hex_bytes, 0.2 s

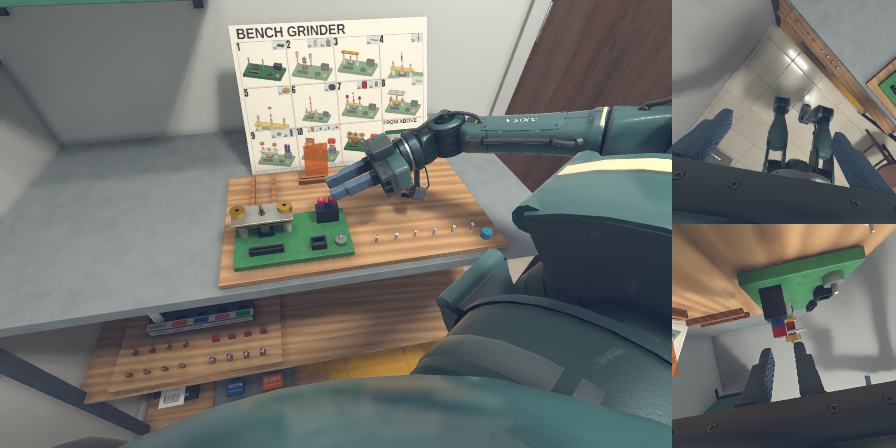R -1 341 421, -91 36 -22, 24 0 -97, 23. L -360 102 68, 0 100 0, 76 0 65, 110. Base. Head -40 46. Camera 442, 0 72 70, 100 0 0

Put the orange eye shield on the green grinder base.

78C7957DA7F294180BD37800800800800800800000800800800800800
